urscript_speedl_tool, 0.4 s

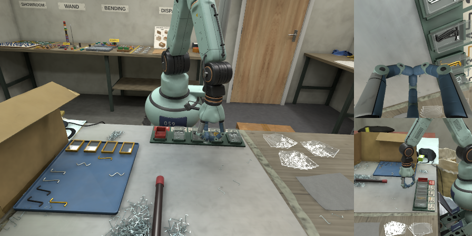R 133 424 670, -1 100 0, 79 1 61, 1, tips 0 -8 133, 7 3 133, -9 5 133. Base. Camera 488, 2 45 89, 100 -4 0

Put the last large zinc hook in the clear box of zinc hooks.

speedl(in_tool([-0.039, 0.264, 0.000, -0.01, -0.01, -0.78]), a=5)
rq_move(255)
set_thumb([0.000, 0.000, 0.000])
set_index([0.000, 0.000, 0.000])
set_middle([0.000, 0.000, 0.000])
set_base([0.000, 0.000, 0.000])
